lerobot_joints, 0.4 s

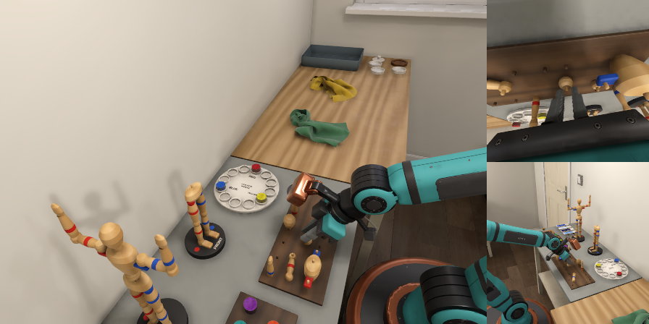R joints -13 -29 144 0 32 1, 442 89 44, 53 12 -84, -22 98 0, 16. Camera 324 562 679, 41 -66 -63, -88 -48 -7
{"j1.pos": -13.2, "j2.pos": -28.9, "j3.pos": 144.0, "j4.pos": -0.4, "j5.pos": 31.6, "j6.pos": 0.9, "grip.pos": 14}

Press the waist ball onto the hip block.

{"j1.pos": -13.0, "j2.pos": -28.9, "j3.pos": 143.9, "j4.pos": 0.3, "j5.pos": 31.7, "j6.pos": -0.4, "grip.pos": 0}
